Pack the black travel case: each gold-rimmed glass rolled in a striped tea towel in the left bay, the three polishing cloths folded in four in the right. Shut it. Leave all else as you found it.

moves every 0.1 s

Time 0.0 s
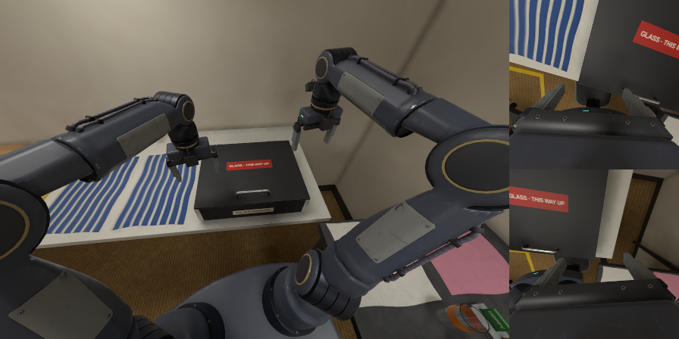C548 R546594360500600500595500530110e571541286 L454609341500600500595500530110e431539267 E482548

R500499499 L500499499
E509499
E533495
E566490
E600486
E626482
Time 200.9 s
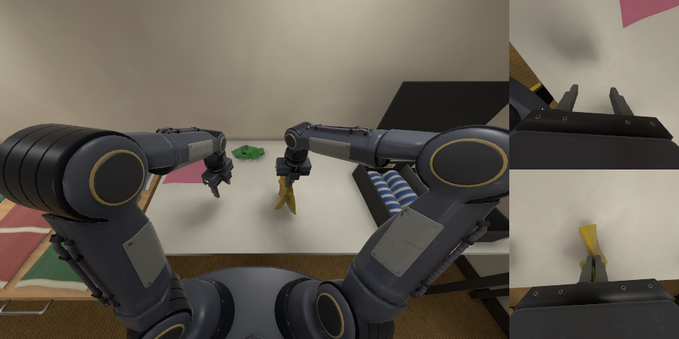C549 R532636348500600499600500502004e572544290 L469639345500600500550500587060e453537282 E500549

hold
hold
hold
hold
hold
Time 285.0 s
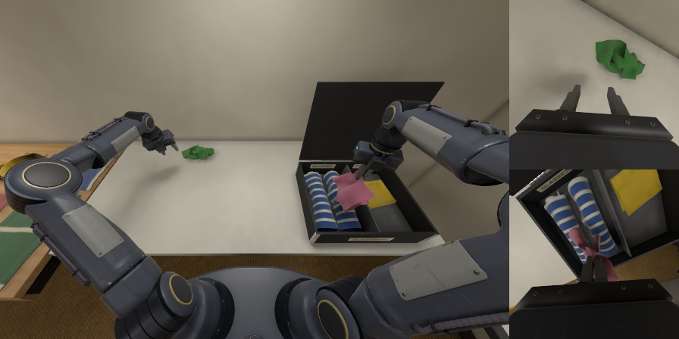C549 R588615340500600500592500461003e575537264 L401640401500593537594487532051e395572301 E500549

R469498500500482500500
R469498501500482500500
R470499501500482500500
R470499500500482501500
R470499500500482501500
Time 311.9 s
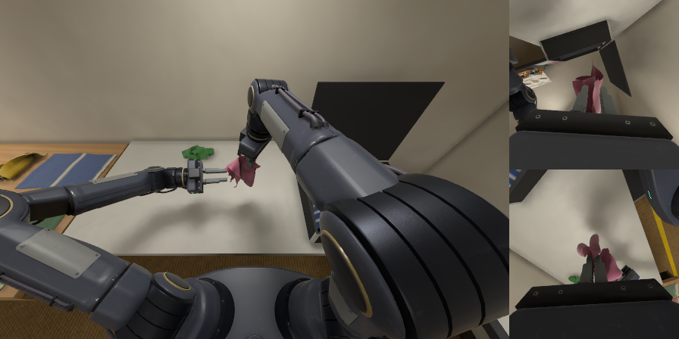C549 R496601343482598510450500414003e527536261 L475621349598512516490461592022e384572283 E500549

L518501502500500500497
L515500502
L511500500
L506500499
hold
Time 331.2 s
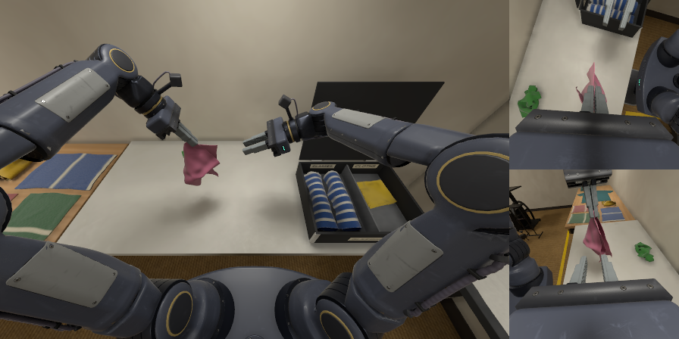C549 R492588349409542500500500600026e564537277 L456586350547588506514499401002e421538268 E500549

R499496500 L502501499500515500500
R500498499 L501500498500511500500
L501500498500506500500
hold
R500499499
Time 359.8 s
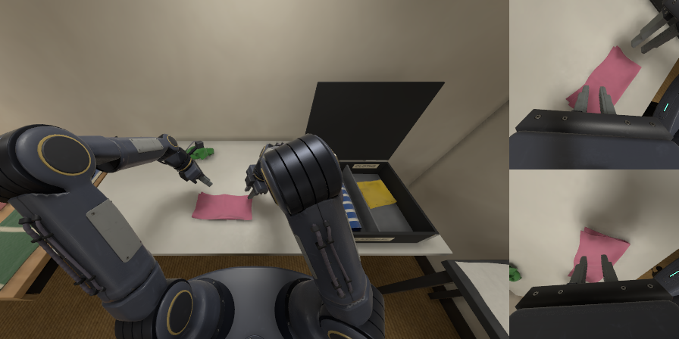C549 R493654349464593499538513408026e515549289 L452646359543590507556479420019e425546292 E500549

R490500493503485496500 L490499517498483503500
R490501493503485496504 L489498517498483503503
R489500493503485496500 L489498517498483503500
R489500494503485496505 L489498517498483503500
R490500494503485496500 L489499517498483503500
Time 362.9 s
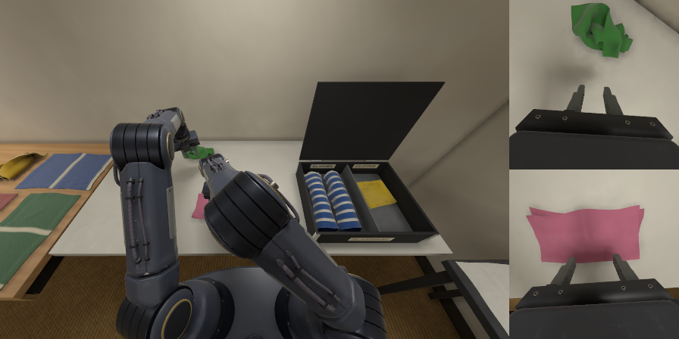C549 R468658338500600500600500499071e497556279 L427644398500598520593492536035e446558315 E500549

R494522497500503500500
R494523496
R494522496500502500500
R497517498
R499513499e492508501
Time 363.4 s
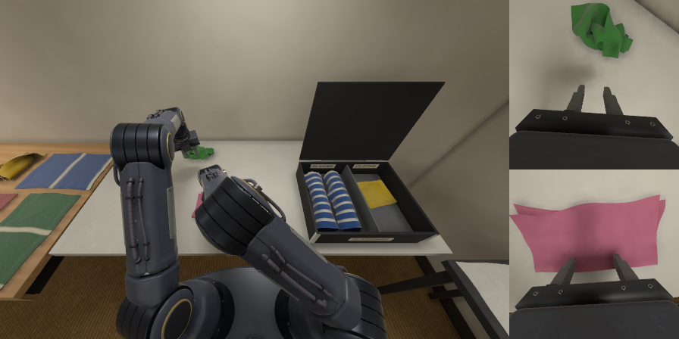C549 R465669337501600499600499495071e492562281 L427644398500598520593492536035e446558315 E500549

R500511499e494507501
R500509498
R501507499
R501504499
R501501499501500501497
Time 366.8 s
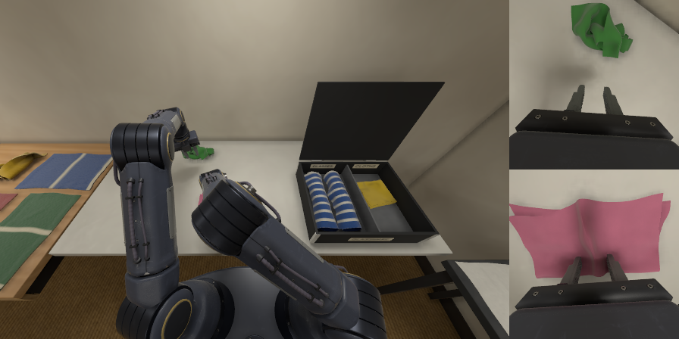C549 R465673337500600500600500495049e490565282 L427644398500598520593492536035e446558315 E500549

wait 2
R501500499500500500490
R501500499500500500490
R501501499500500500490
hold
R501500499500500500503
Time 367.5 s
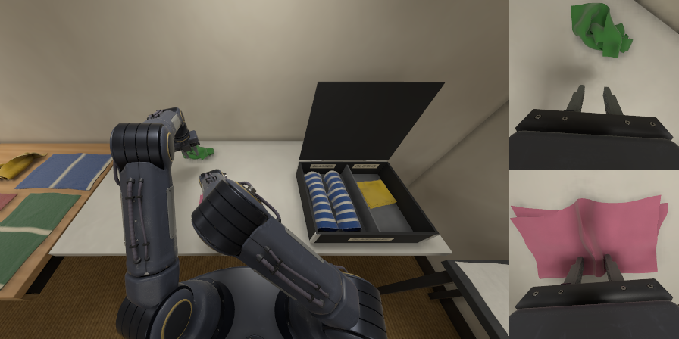C549 R465673337500600500600500495042e490565282 L427644398500598520593492536035e446558315 E500549

hold
R501501499500500500490
R501501499500500500490
R501500499500500500490
R501501499500500500490
R501501499500500500503
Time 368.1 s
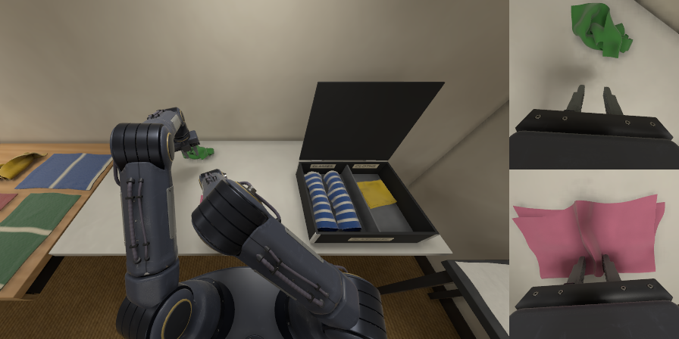C549 R465673337500600500600500495032e490565282 L427644398500598520593492536035e446558315 E500549

hold
R502501499500500500496
R502501499500500500503
R501501499500500500494
R501500499500500500490
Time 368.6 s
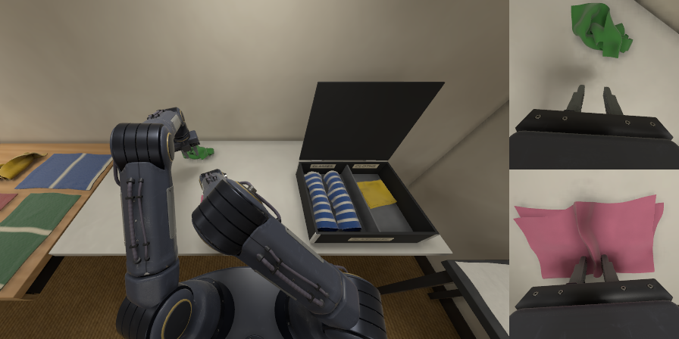C549 R465673337500600500600500495028e490565282 L427644398500598520593492536035e446558315 E500549

hold
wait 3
R501501499500500500490
R501501499500500500490
R501500499500500500490
hold
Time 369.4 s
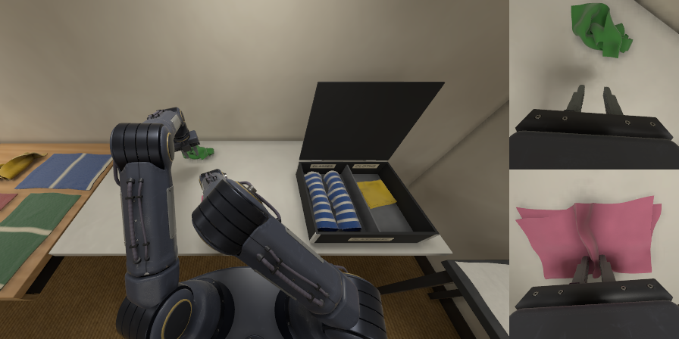C549 R465673337500600500600500495020e490565282 L427644398500598520593492536035e446558315 E500549

hold
R501501499500500500503
R501501499500500500497
hold
hold
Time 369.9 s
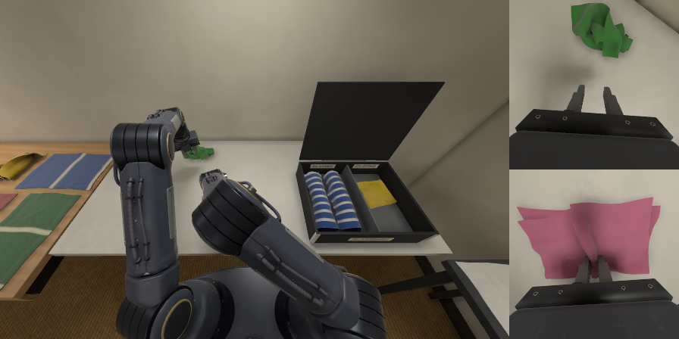C549 R465673337500600500600500495014e490565282 L427644398500598520593492536035e446558315 E500549

hold
hold
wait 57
R500497499
R500493499
R501486499500500500495
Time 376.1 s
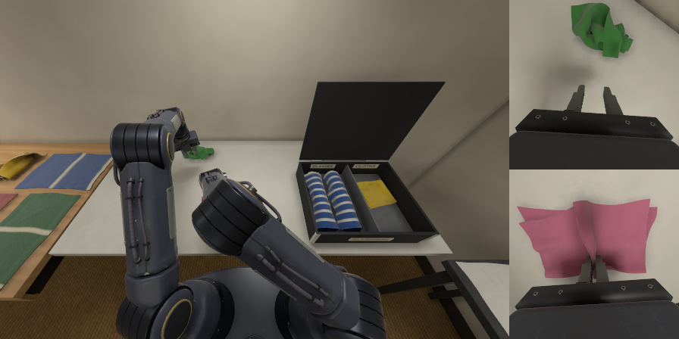C549 R465672337500600500600500495006e491564281 L427644398500598520593492536035e446558315 E500549

R501481499
R501477499
R501475500
R502472500
R502470500
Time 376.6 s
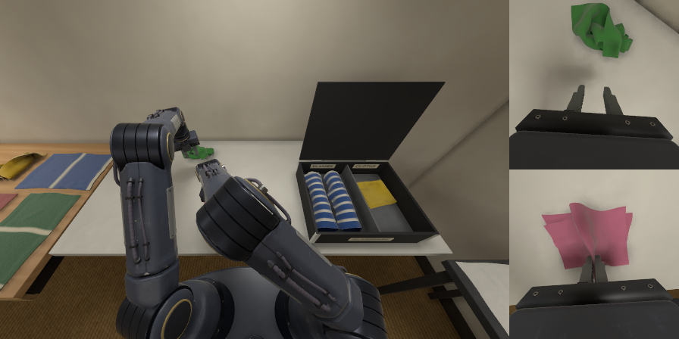C549 R465660337500600500600500495004e495558278 L427644398500598520593492536035e446558315 E500549

R502467500e508489492
R503466501e508490492
R503465502
R505465502500499500500
R510468502500497500500
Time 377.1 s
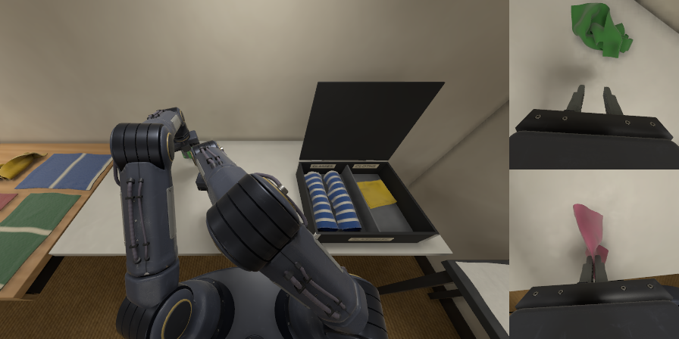C549 R466644338500600500600500495004e500552275 L427644398500598520593492536035e446558315 E500549

R517470504500494500500
R527474506500490500500
R536477507500486500500
R540479507500484500500
R541479508500483500500e527487502
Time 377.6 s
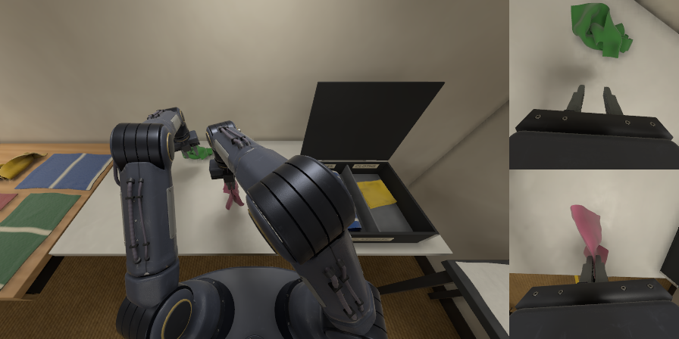C549 R481629342500600500599500515004e513544275 L427644398500598520593492536035e446558315 E500549

R542479508500483499500
R542479508500483499500
R542480508500483500500
R542482508500484500500
R546485507500484500500
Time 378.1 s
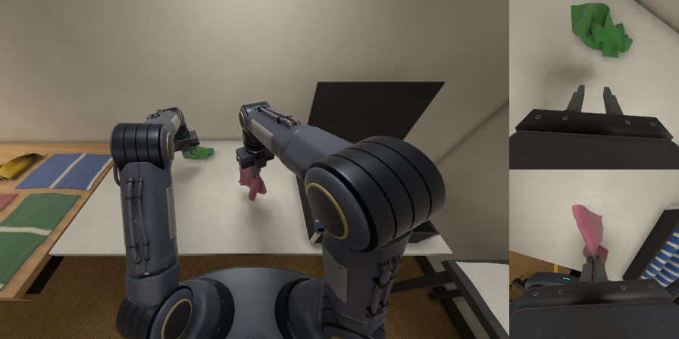C549 R503619347500600500590500545004e529538275 L426644398500598520593492536035e446558315 E500549

R548489506500484499500
R550494506500484499500e526495501
R547497505500486500500e522497501
R531498502500492500500
R511499500
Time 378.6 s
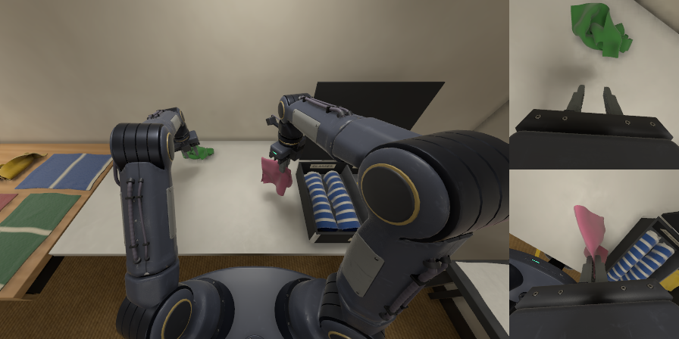C549 R525616350499600500576501565004e542536276 L426644398500598520593492536035e446558315 E500549

hold
hold
R500499499500499500500
hold
hold
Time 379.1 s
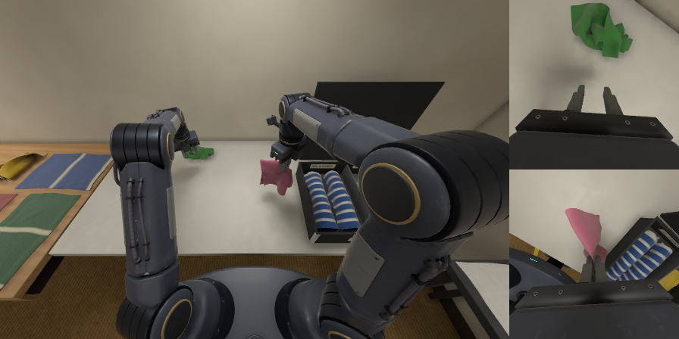C549 R526615350500600500576500566004e542536276 L426644398500598520593492536035e446558315 E500549

hold
hold
hold
hold
hold
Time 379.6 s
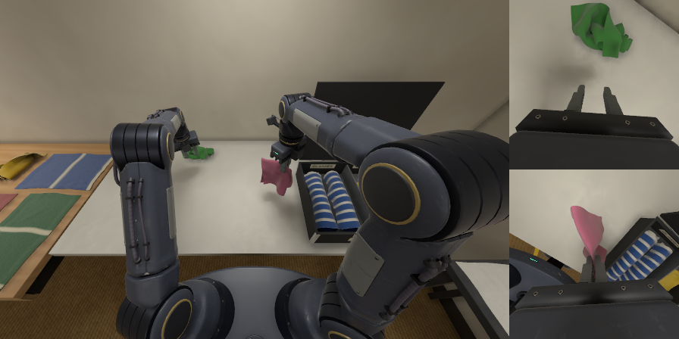C549 R526615350500600500576500566004e542536276 L426644398500598520593492536035e446558315 E500549

hold
hold
hold
hold
hold
hold
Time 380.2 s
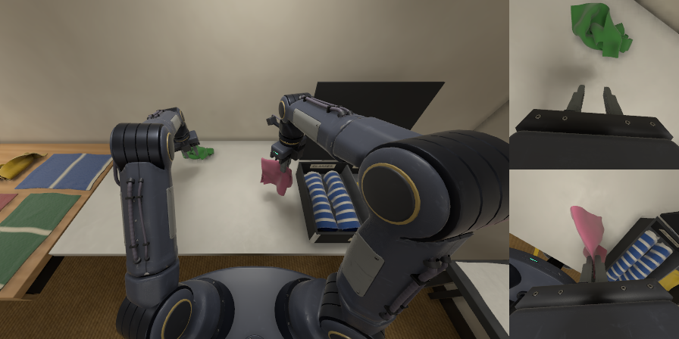C549 R526615350500600500576500566004e542536276 L426644398500598520593492536035e446558315 E500549

R504499499501503501500
R509498500501506501500
R516497500501510501500
R521497501500513502500
R524496501500516502500
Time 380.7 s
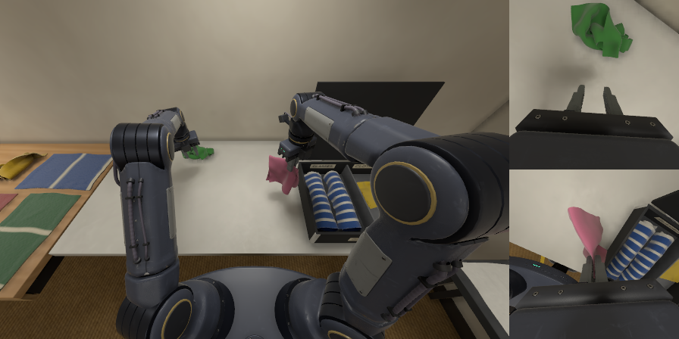C549 R533615350498600500585502552004e545536275 L426644398500598520593492536035e446558315 E500549

R525496501501517502500
R527496502501518502500
R527496502501518502500
R526495502501519502500
R526495501501519502500
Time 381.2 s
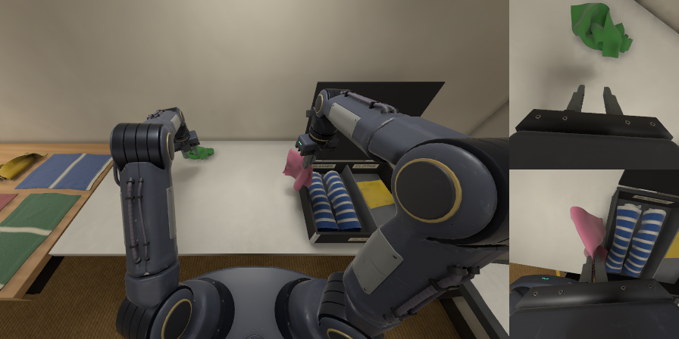C549 R547613352494600503598505521004e550535273 L426644398500598520593492536035e446558315 E500549

R526496501501518502500
R526496501501517502500e503500501
R526496502501518502500
R526496502501518502500
R527496502501518502500
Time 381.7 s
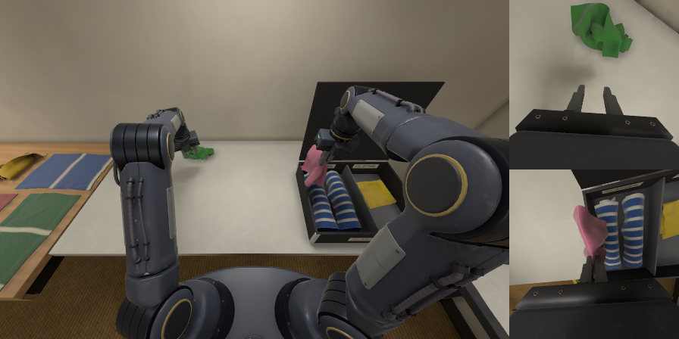C549 R561611353492599507599508489003e553535273 L426644398500598520593492536035e446558315 E500549

R528496501500518503500
R528498500500518504500
R529500500500517504500
R531501500500517504500
R532502500500518504500
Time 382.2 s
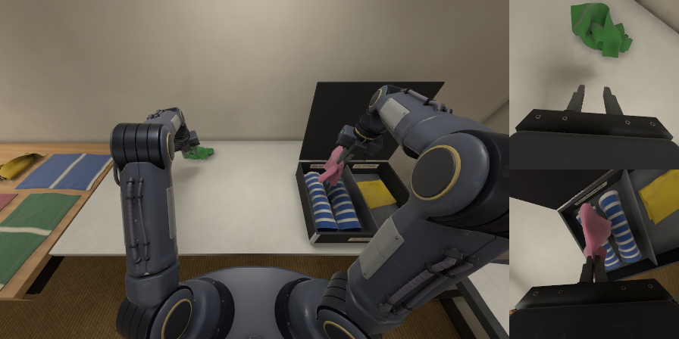C549 R576611354488599510589515458003e556536275 L426644398500598520593492536035e446558315 E500549

R531502500500517504500
R532502500500518505500e503504513
R532502499501518505500e504505514
R532502499500517505500
R532502499500517504500
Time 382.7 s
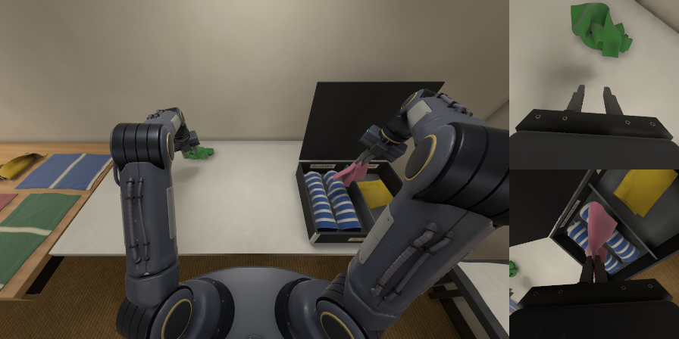C549 R591612354483598514572522434004e559538281 L426644398500598520593492536035e446558315 E500549

R531502500500518504500
R532502500500518505500
R532502500500517505500
R532503500500517504500
R531502500500517504500
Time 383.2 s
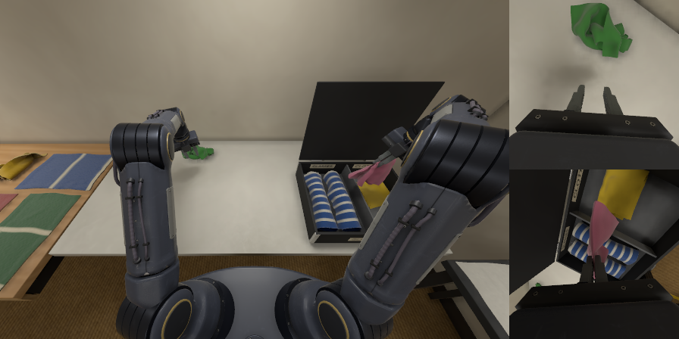C549 R610614354480596520543527414004e565542289 L426644398500598520593492536035e445558315 E500549

R531502500500517504500
R530503499501517505500
R527507499501516504500
R523511499501514504500
R518517498502512503500e508510512
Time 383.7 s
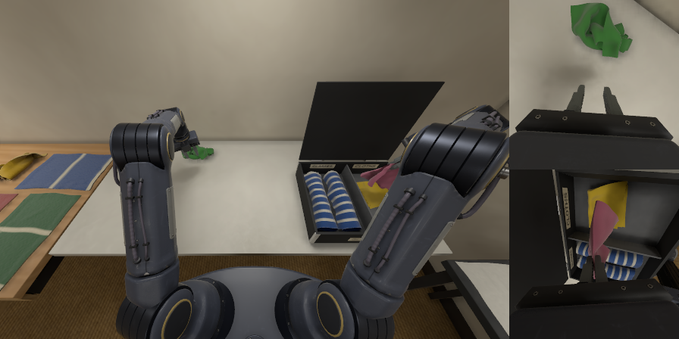C549 R625618355479594527514530406004e572548296 L426644398500598520593492536035e445558314 E500549

R513522497503510503500
R510523497503508502500
R509522497502507502500
R507517497502506501500
R504510498501504501500
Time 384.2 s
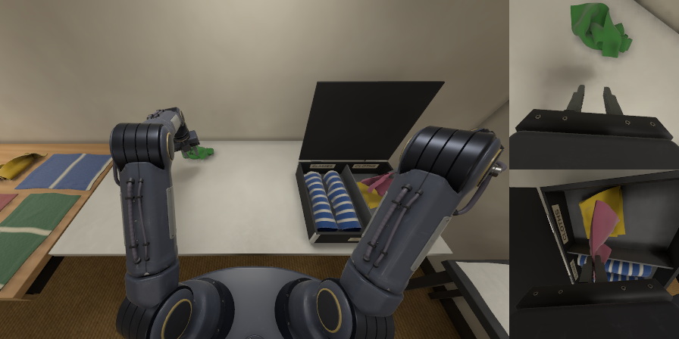C549 R630629353479592533501534406004e575551299 L426644398500598520593493536035e445558314 E500549

hold
R500500499
hold
hold
hold
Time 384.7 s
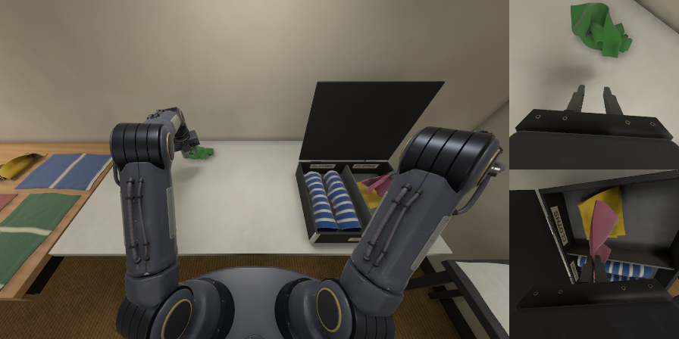C549 R630630353479592533500534406004e576551299 L426644398500598520593493536035e445558314 E500549

hold
R498499499
hold
hold
hold
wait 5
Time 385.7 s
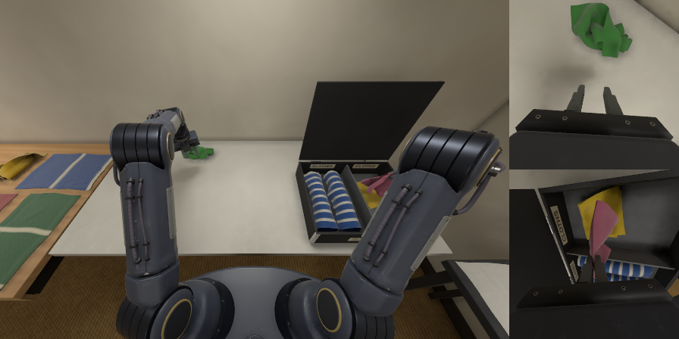C549 R630630353479592533500534406004e576551299 L426644398500598520593493536035e445558314 E500549

R499503498502501499500
R499509497503502497500
R500515496504502495500
R500517496504502494500
R500518492503503494500
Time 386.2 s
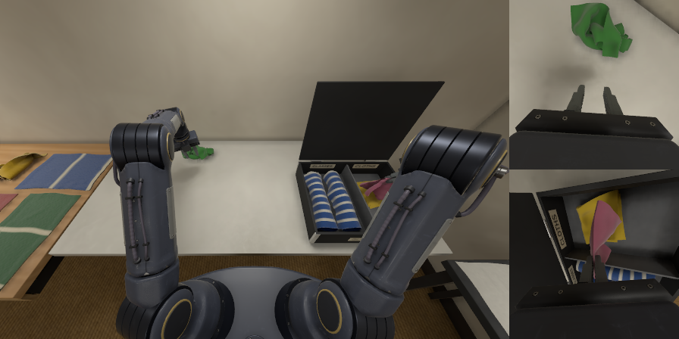C549 R630636352486591538500539408004e575549297 L426644398500598520593493536035e445558314 E500549

R499516488502503494500
R498514484501502495500
R497513482500502496500e495496496
R498513481498502496500
R498514481497501497500
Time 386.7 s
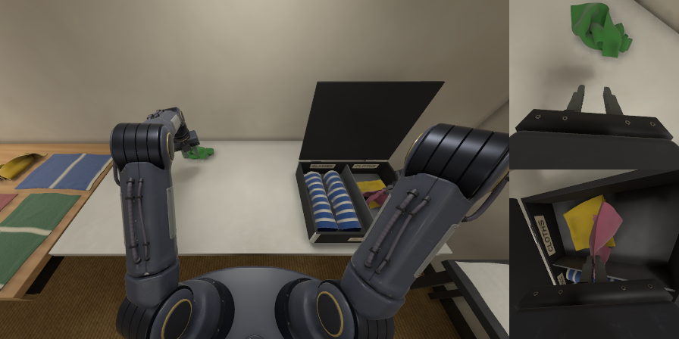C549 R629644345495592539500539408004e572547294 L426643398500598520593493536035e445558315 E500549

R499515481497501497500
R500517480496501498500
R499517480496501498500
R499518481495501499500
R500517483495501499500
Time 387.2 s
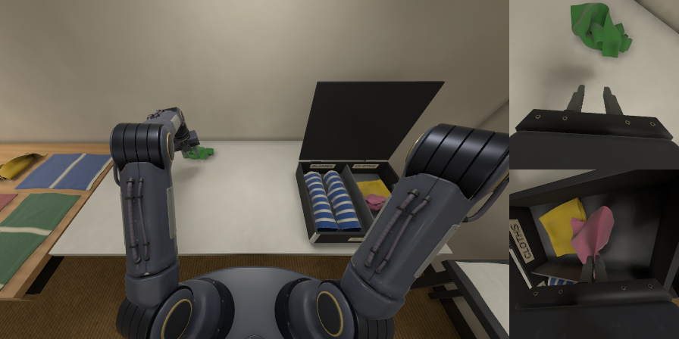C549 R629653335499595532500532405004e573547295 L426643398500598520593493536035e445558315 E500549

R500517483495500499500
R500517483494500500500
R499517483494500500500
R500516485493500500500
R500514486493500500500
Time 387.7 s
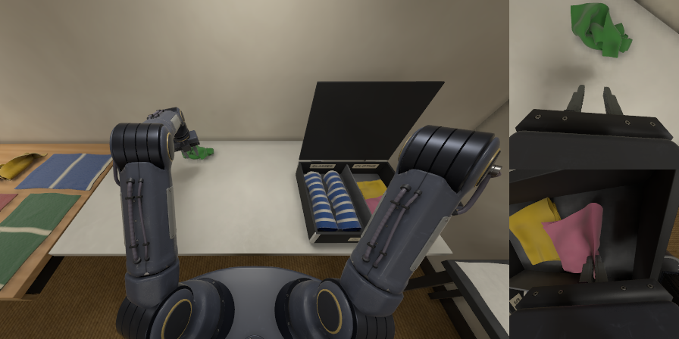C549 R629662327500597523500523403004e575551300 L426644398500598520593493536035e445558315 E500549

R499510489494501500500
R499507492496501500500
R499504495
R500501498499500500500
hold
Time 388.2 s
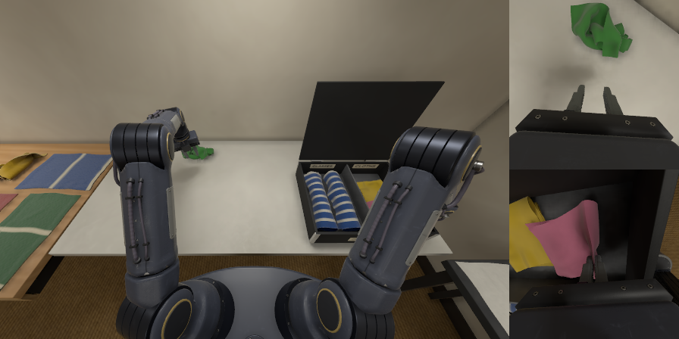C549 R629667323500599516499516401004e575553303 L426644398500598520593493536035e445558315 E500549

hold
R500499499500500500510
R500499498500500500509
R500500498499500500500
R499500497498500500519
R499500497498500499500
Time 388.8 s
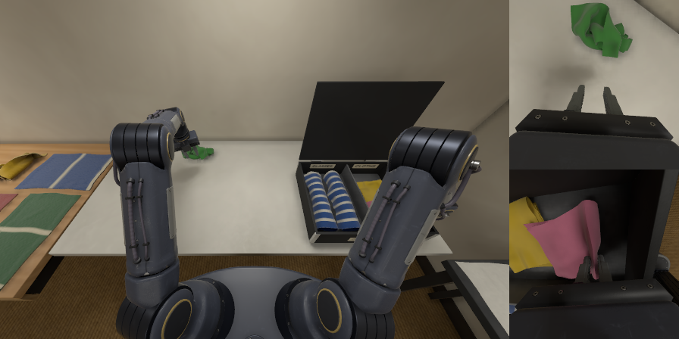C549 R629667323500599514500514401014e574554303 L426644398500598520593493536035e445558315 E500549

R499499496497500499516
R500499494496500500500e494505509
R500499493496500500515
R500499491495500500500
R499497490494500500500
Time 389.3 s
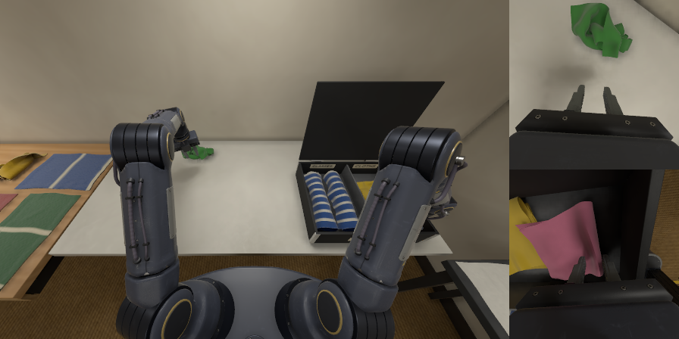C549 R629667320500600507500507400032e572555306 L426644398500598520593493536035e445558315 E500549

R500491491495500500500
R499484494496500500500
R499479497
R499475499
R498472500499500501500
